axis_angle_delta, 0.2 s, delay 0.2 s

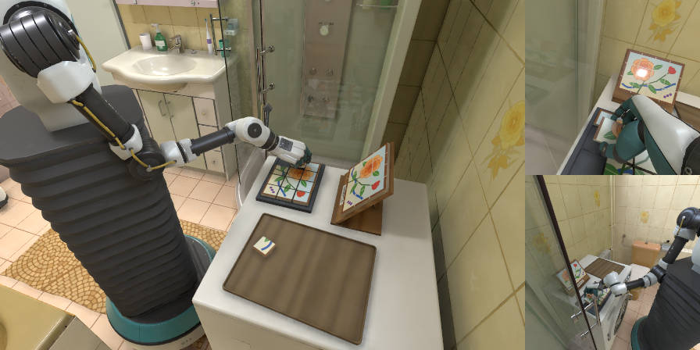R 570 -260 57, 42 17 -89, 63 -77 15, 28, tips 15 16 124, 15 74 125, 6 45 63, -10 42 56, -22 42 51. Base. Camera 108 -892 674, 34 67 -66, 88 -48 -4

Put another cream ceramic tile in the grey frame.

position: 0.7 1.6 -1.1; rotation: 0.02 -0.21 0.98 2.8; gripper: 1.3; thumb: 0.1 1.5 -0.3; index: 0.2 -1.5 -0.3; middle: 0.0 0.0 0.0; ring: -0.1 0.0 0.1; little: 0.1 0.0 0.0
base: 0.0 0.0 0.0
